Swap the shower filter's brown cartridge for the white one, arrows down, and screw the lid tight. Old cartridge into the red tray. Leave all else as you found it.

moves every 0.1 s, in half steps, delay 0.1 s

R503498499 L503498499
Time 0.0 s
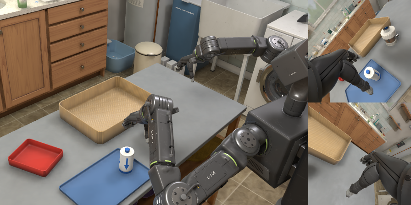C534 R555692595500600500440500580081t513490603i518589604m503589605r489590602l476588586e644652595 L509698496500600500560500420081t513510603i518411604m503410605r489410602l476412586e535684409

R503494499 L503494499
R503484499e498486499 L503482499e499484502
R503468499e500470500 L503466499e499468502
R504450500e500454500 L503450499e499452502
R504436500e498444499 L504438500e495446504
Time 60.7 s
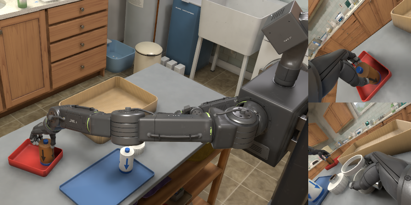C534 R524737555438528427424500565057t513505604i518574606m504575605r490576602l477573591e640705582 L426724503500600500586500450044t512491605i518434606m504433606r489440602l477440592e500653447

hold
Rl500497501 L504500500t501486498i499508499m500506499r500501500
Lt501500500i500501500m500501500r500500501
Lt500501500i500499500m500499500r500499500l500499500
L503498499t500501500i500498500m500498500r500498500l500498500
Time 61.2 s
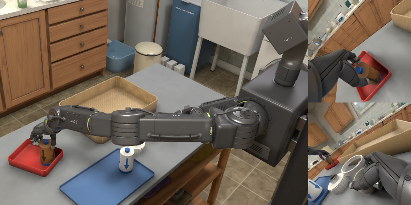C534 R524737555438528427424500565057t513505604i518574606m504575605r490576602l477573592e640704582 L426724503500600500586500450048t513493604i518433606m503432606r489440602l477439592e500653447

L503496499t500501500i500497500m500497500r500497499l500497500
L503492499t500502500i500497500m500497500r500497500l500496500
L503482499t500507500i500492500m500492500r500487500l500488500
L507468500t500510500i500488500m500488500r500482500l500482497
L522446499500502500500t500513499i500486499m500485499r500481500l500482494
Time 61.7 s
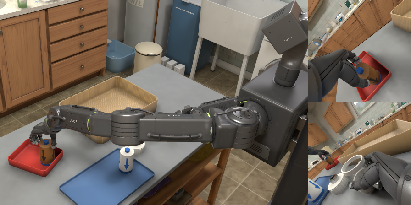C534 R524737555438528427424500565057t513505604i518574606m504575605r490576602l477573592e640705582 L426723503500600500586500450059t513498605i518426606m503426606r489431602l477429592e500652446

L546432497i499491500l500491496
L588440497500506500500i499494499r500492500l500494497e511442427
L627462494500508500500t500501500m500498500l499495498
L654482492499510497500i500499500e524480402
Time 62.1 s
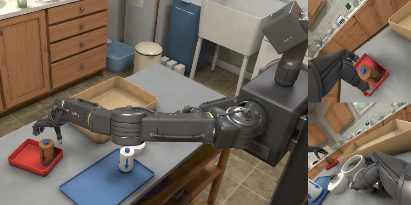C534 R524737555438528427424500565057t513505604i518574606m504575605r490576602l477573592e640705582 L434713503499600500585501448081t513509604i517414605m503413605r489414602l477417589e502644434

L663488493499512497500e528500407
L665488494501512498500
L665490494501512498500
L666490492499512497500
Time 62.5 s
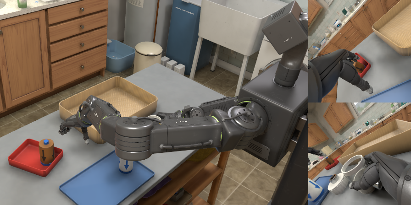C534 R524737555438528427424500565057t513505604i518574606m504575605r490576602l477573592e640705582 L461711501499600500582501443081t513509604i518413605m503413605r489413602l476414587e507644419

L663492493499512497500
L653492494499512497500
Rt502539491r500494500 L637496493499510497500
L608510495499508497500
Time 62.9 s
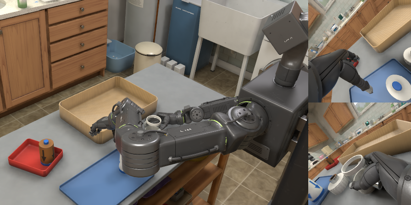C534 R524737555438528427424500565057t513505604i518574606m504575605r490576602l477573592e640705582 L487710500499600500578501438081t513509604i518413605m503413605r489413602l476414587e510646411

L579524496499506497500e499504502
L548532498
L526528499
L513518498
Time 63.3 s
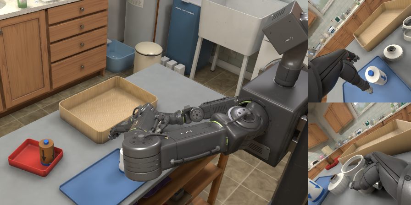C534 R524737555438527427424500565057t513505604i518574606m503575605r490576602l477573592e640704582 L499714499500600500576500435081t513509604i518413605m503413605r489413602l476414587e510647412

L505508499
hold
hold
hold
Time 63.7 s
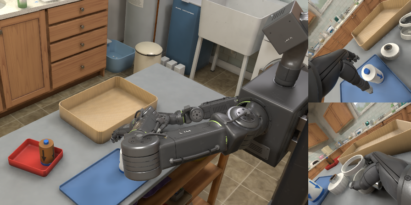C534 R524737555438528427424500565057t513505604i518574606m503575605r490576602l477573592e640704582 L500716499501600500576500435081t513509604i518413605m503413605r489413602l476414587e510647412

hold
hold
hold
L500500500
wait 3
L505508503501500503500t500495500i500502500m500503500r500502500
L507518504t500494500i500504500m500505500r500504500l500502501
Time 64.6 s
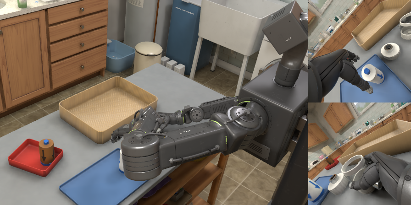C534 R524737555438528427424500565057t513505604i518574606m503575605r490576602l477573592e640704582 L500716499501600500576500435081t513509604i518413605m503413605r489413602l476414587e510648412

L507532504t500495500i500505500m500505500r500504500
L505540503t500495501m500502500r500504500l500504502
L503538502t500500501m500502500
L503528502t500501500
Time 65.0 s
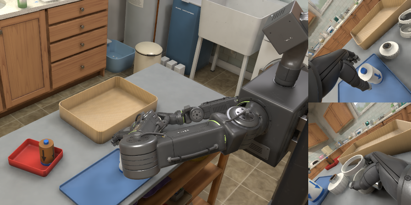C534 R524737555438528427424500565057t513505604i518574606m503575605r490576602l477573592e640704582 L500721500500600500576500435071t513501605i517419605m503418605r489418602l476417588e508650415

hold
L503506499
hold
hold
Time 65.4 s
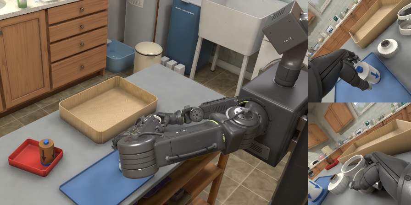C534 R524737555438528427424500565057t513505604i518574606m503575605r490576602l477573592e640704582 L500724500500600500576500435071t513503604i517419605m503419605r489419602l476418589e508650416

hold
L503498499t500497500i500503500m500503500r500502500l500499500
Lt500491500i500509500m500509500r500508500l500504502
Lt500488500i500512500m500512500r500511500l501508503
L503498499t500488500i500512500m500512500r500511500l501511503
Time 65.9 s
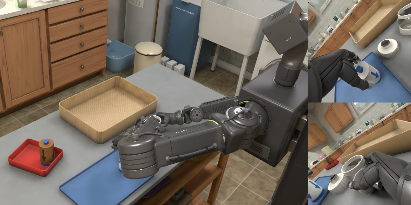C534 R524737555438528427424500565057t513505604i518574606m503575605r490576602l477573592e640704582 L500724500500600500576501435064t513499604i517423605m503422605r489421602l476418589e508650415

Lt500489500i500510500m500510500r500511500l500511501
Li500503500m500500499r500504500l500506500
Lt501477496i500509499m500502499
Rt500539491l501498500 L503496499t503463490i500517497m500507498
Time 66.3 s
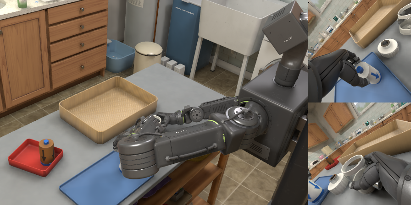C534 R524737555438528427424500565057t513505604i518574606m503575605r490576602l477573592e640704582 L500724500500600500576501435047t513491605i518431605m503431605r489434602l477432592e508650415

L503486499t503463489i499520496m500510498
L505472503t504463487i499526494m500515497r500502500l500502500
L511448516t504463487m501516497r500505500l500505500
L518430536500498500500e487470530
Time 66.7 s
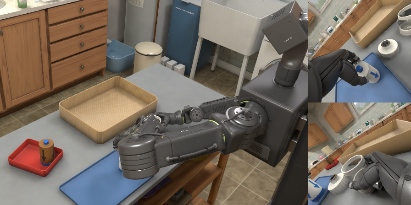C534 R524737555438528427424500565057t513505604i518574606m503575605r490576602l477573591e640704582 L500723500499600500576501435044t513487604i518430605m503430605r489434602l477432592e508650415

L532422571500494500500t503463487e468462572
L545428599500490500500t502465488i499524495m500515497e458460617
L555436619499488502500t502468490i499523496m500514497r501505499e458460652
L560438629500488500500t502470491i499521496m500513497e471446669
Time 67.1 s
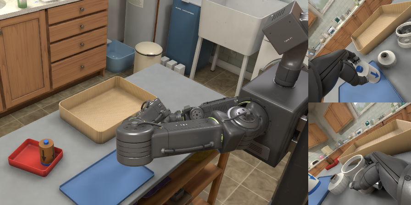C534 R524737555438528427424500565057t513505604i518574606m503575605r490576602l477573591e640705582 L506710512500600500579500438044t513487605i518431605m503431605r489438602l477437592e503643431

L563440631500490500500t501472493i499520497m501512498r500504499e493420680
L562440630500490500500t501472493i499518497m501511498r500501500e519392679
L561440628500490500500t501473493m501510498e545384674
L559442624502490501500t501474494i500517497e564390657
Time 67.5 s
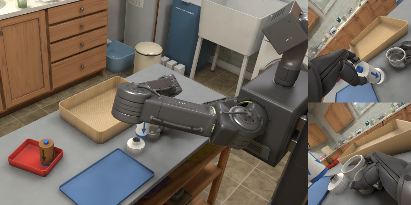C534 R524737555438527427424500565057t513505604i518574606m503575605r490576602l477573591e640705582 L516700534500600499582500443045t514489605i517431605m503431605r489439602l477437592e504627461

L553456614502490501500e565426637
L545478599502492501500t501471493i499518497e554466612
L532510568502494501500
L519534539
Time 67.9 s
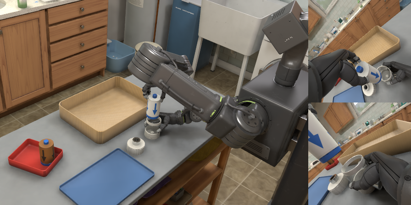C534 R524737555438527427424500565057t513505604i518574606m503575605r490576602l477573591e640704582 L524694553499600499586500448045t513489605i518432605m503431605r489439602l477437592e513618481

L508540514t501470492i499519497m500511498
L503532502
L501518498
hold
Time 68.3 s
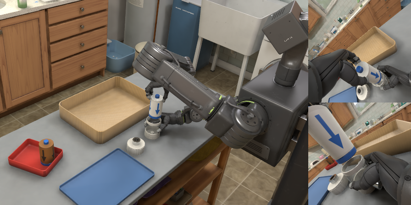C534 R524737555438527427424500565057t513505604i518574606m503575605r490576602l477573591e640705582 L526701557499600500586501449045t513489605i517432606m503431605r489439602l477437592e514622485

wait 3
Rt502538491r500494500l500497501
hold
L500498496
hold
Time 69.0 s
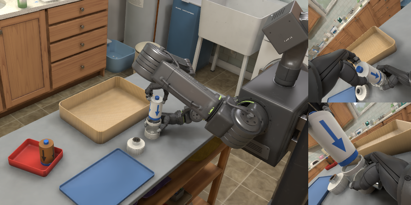C534 R524737555438527427424500565057t513505604i518574606m503575605r490576602l477573592e640705582 L526701557499600500586501449045t513489605i517432606m503431605r489439602l477437592e513623485

hold
hold
hold
L499504497
L499512497
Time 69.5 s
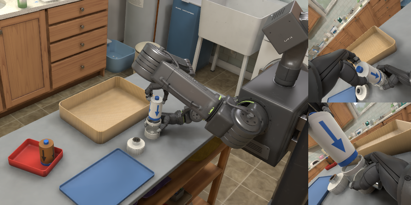C534 R524737555438527427424500565057t513505604i518574606m503575605r490576602l477573592e640705582 L526701556499600500586501449045t513489605i517432606m503431605r489439602l477437592e513623485

L499520497
L501524498
L501530498
L501538498e501522514
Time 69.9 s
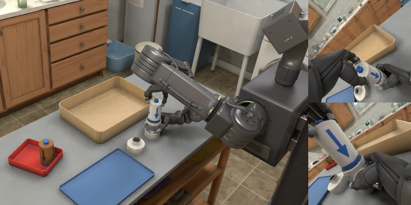C534 R524737555438527427424500565057t513505604i518574606m503575605r490576602l477573592e640705582 L525705556499600500586501449045t513489605i517432606m503431605r489439602l477437592e513625485

L501548498e501528517
L501556498e500534519
L502560497e500538519
L500558496
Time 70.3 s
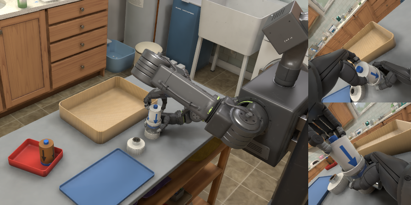C534 R524737555438527427424500565057t513505604i518574606m503575605r490576602l477573592e640705582 L525715556499600500586501449045t513489605i517432606m503431605r489439602l477437592e513631489

L502548497500500500500
L501536498
L501526498
L501518498e496526500
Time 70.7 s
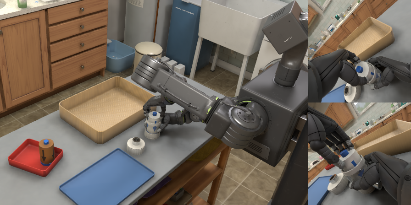C534 R524737555438527427424500565057t513505604i518574606m503575605r490576602l477573592e640705582 L525722556499600500586500449045t513489605i517432606m503431605r489439602l477437592e513636491

hold
L501504498
hold
hold
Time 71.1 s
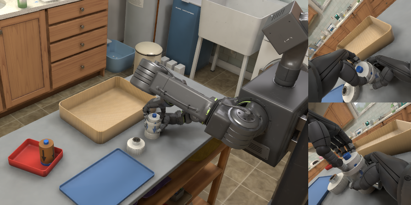C534 R524737555438528427424500565057t513505604i518574606m503575605r490576602l477573592e640705582 L525724556499600500586501449045t513489605i517432606m503431605r489439602l477437592e512638490

L501502498t500477495i500515498m501509498r500501500
L499504497t500492499i500505499m500503499r500501500
Lt500501500i500499500m500499500r500499500l500499500
L501502498t500501500i500498500r500498500l500498500
L501498498t500501500i500498500m500498500r500497500l500497500
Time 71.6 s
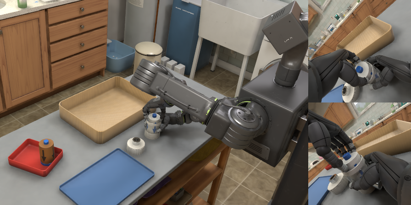C534 R524737555438528427424499565057t513505604i518574606m503575605r490576602l477573592e640705582 L525724556499600500586501449048t513491604i518430605m503431605r489438602l477436592e512638490

L501494498t500501500i500498500m500497500r500497500l500497500
L501484498t500506500i500495500m500494500r500493500l500493500
L499472495500498500500t500510500i500490500m500490500r500486500l500489499
L491456480499492497500t500514500i500487500m500486500r501484500l500486497
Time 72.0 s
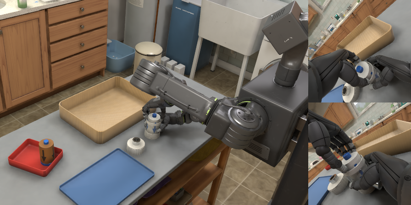C534 R524737555438527427424500565057t513505604i518574606m503575605r490576602l477573592e640705582 L525723556499600500586501449053t513493605i518427605m503427605r489434602l477432592e512638490

L477450461497484493500t500514499i500490500m500487500r500480499l500486495
L453474430495472490500i500492498l500490495e473476440
L437510404494464487500l500494497e467494427
L432534396495460485500i500497499r500498500
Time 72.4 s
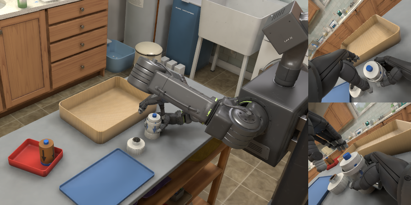C534 R525737555438527427424500565057t513505604i518574606m503575605r490576602l477573592e640705582 L520717549503600498591496459081t513510604i518414605m503411606r489411602l477415587e508633481

L438542402495462485500
L451548422496470488500
L466550447495478492500
L481544470498488496500
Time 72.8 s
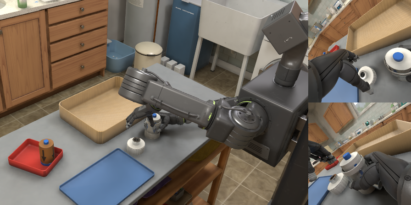C534 R524737555438528427424500565057t513505604i518574606m503575605r490576602l477573592e640705582 L510724534512599497597488478081t513510603i518411604m503411605r489410602l477412586e503638470

L492534486
hold
L499508497
L501502498
